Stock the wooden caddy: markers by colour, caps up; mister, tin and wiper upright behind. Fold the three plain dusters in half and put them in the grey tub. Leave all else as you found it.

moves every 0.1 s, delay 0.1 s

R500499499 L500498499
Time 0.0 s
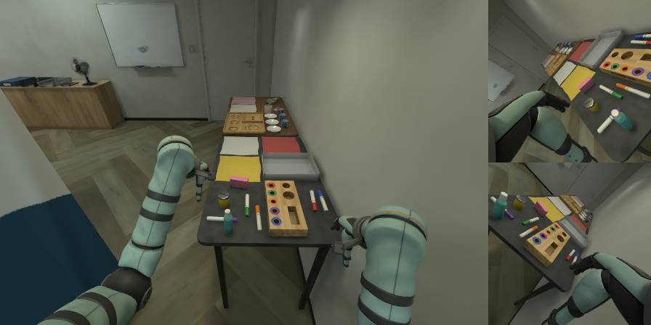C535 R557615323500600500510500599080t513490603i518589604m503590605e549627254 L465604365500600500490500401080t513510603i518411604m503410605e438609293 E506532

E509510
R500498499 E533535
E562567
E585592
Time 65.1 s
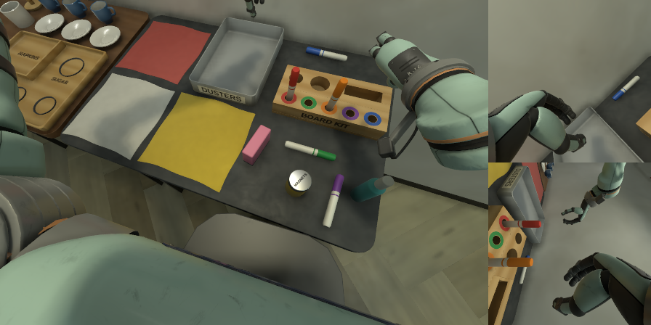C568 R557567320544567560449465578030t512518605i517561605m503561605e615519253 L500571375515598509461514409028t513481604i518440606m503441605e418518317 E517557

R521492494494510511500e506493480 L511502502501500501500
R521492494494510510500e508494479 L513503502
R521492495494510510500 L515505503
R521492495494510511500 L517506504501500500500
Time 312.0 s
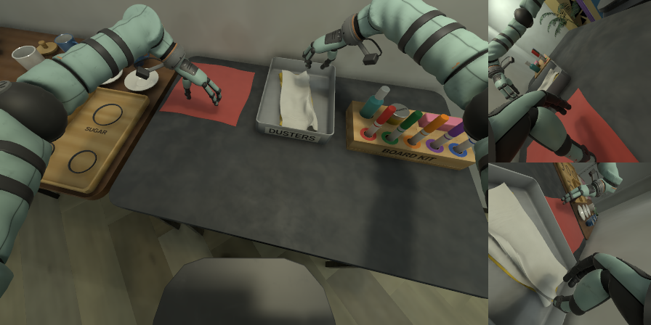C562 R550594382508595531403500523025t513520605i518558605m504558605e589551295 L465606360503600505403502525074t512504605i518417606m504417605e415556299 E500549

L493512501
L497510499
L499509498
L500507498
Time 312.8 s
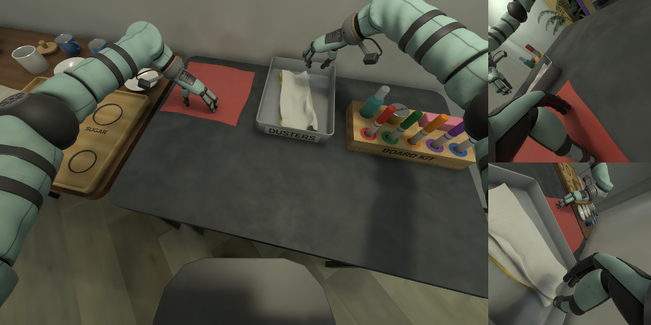C562 R550594382508595532403500523025t513520605i518558605m504558605e589551295 L463614361502600505403501525075t512505605i518417606m504417605e417561299 E500549

hold
L500499499t501494500
Lt502487501
Lt502483502
Lt501484502
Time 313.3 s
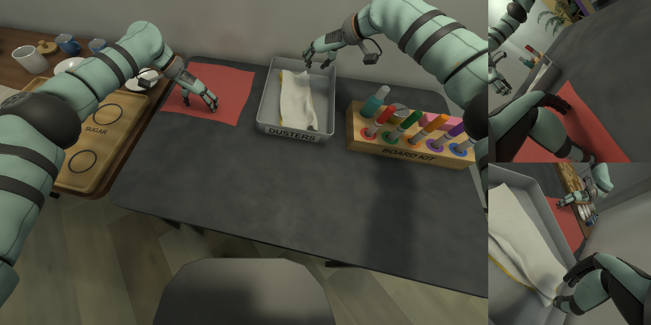C562 R550594383508595531403500523025t513520605i518558605m504558605e589551295 L463614361502600505403501526072t513502604i518417605m504417605e418561299 E500549

Lt501484501
Lt502483501
Lt502483500
Lt502483500
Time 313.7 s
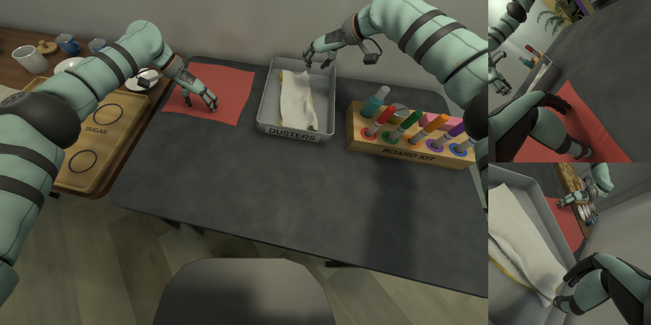C562 R550594383508595532403500523025t513520605i518558605m504558605e589551295 L463614361502600505403501526064t513494606i518417606m504417605e418561299 E500549

Lt502483500
Lt502483500
Lt502483499
Lt502485499
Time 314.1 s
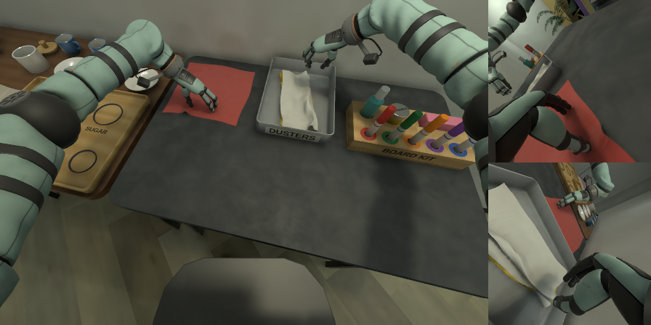C562 R550594383508595532403500523025t513520605i518558605m504558605e589551295 L462614361502600505403500526059t514489607i518417606m504417605e418560299 E500549

Lt502487499
Lt502487499
hold
L503501497
hold
L503500497
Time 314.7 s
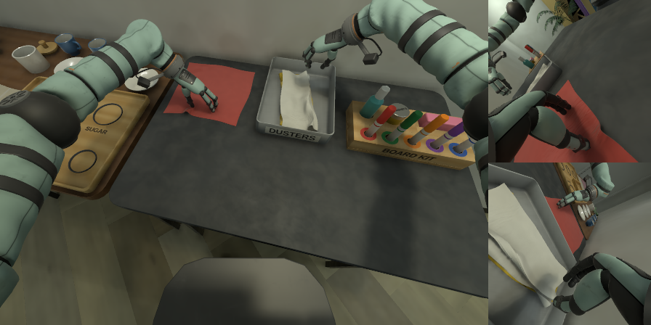C562 R550594383508595532403500523025t513520605i518558605m504558605e589551295 L463614361502600505403500526057t514487607i518417606m504417605e418560299 E500549

L504500497
L504500497t502489499
L504500497t502489499
L504501497
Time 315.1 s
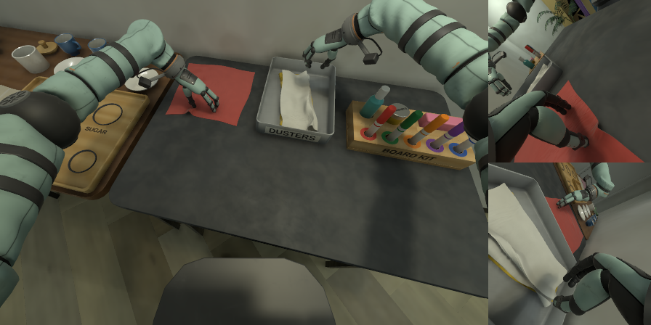C562 R550594383508595532403500523025t513520605i518558605m504558605e589551295 L464614361502600505403501526053t514483607i518417606m504417605e418560299 E500549

hold
L503501497
R500499499
hold
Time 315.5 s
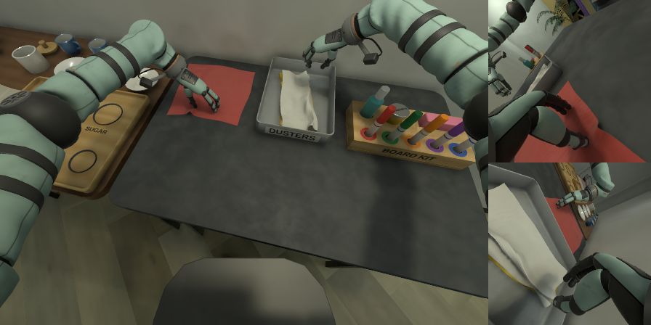C562 R550594383508595532403500523025t513520605i518558605m504558605e589551295 L464614361502600505403501526053t514483607i518417606m504417605e418561299 E500549

hold
hold
L504501497500500500500t498522497i500504500m500505500
L506501497i500510500m500511500
L506500497500499500500i500511500m500512500
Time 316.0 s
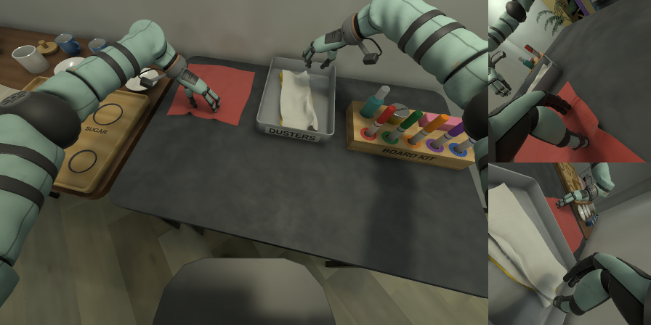C562 R550594383508595532403500523025t513520605i518558605m504558605e589551295 L464614361502600505403500526054t514484607i518417606m504418605e418560299 E500549

L504499497i500510499m500507500
L504499497i500504500m500505500
L505499497i500505500
L505499497t500494501i500502500m500501500
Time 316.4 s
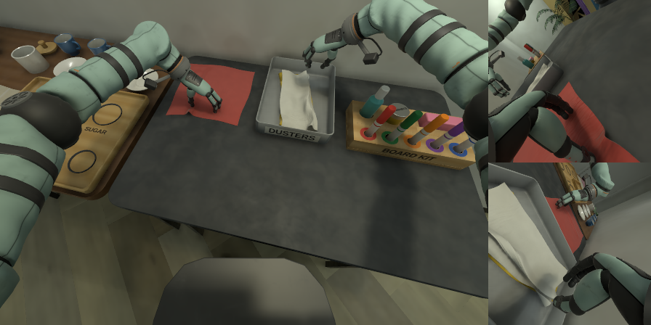C562 R550594383508595532403500523025t513520605i518558605m504558605e589551295 L467614360501600505403500525063t512505604i518429605m504429605e418561299 E500549

L506499497t501489501i500503500m500502500
L506499497t501485501i499505500m500504499
L506499497t500488500
Lt500491500i500504500m500505500
